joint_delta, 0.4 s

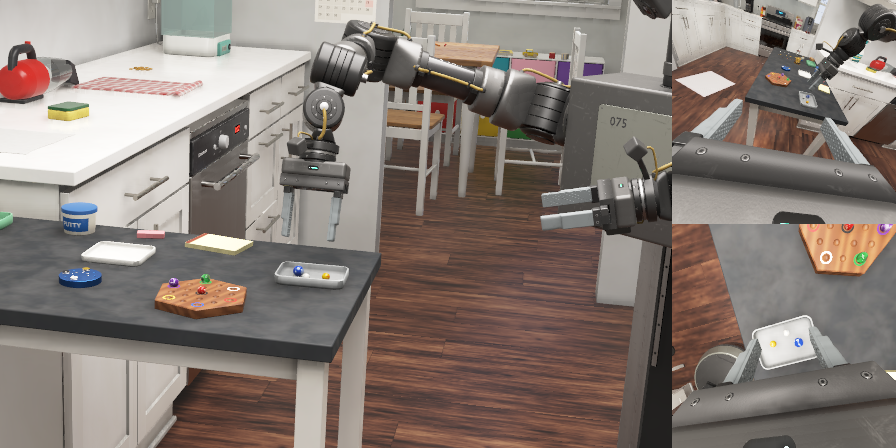R joints 113 44 -111 90 -65 13 -77, 628 -326 911, 28 20 -94, 57 -82 0, 68. L joints 61 43 -42 137 -51 -28 -75, 507 74 1020, 57 -79 -22, -80 -60 4, 110. Torso joints 594. Camera 1853 1031 1426, -66 -70 -26, -73 68 5

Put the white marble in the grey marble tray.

R544508512501456536495542
